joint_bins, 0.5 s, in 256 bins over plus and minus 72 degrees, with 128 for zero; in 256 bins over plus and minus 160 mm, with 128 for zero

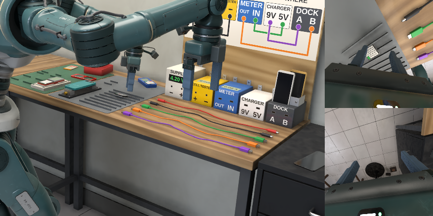R joints 97 86 -83 101 -87 104 -103, 374 -481 263, -1 0 -100, 89 46 -1, 110. L joints 77 42 -94 80 -91 79 19, 499 246 51, -12 -5 -99, -31 -95 9, 57. Torso joints 419. Base. Camera -220 -1442 594, 43 84 -32, 90 -44 6

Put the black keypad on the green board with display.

128 128 128 128 128 128 128 255 126 129 129 121 135 133 171 132 128 128 128 128
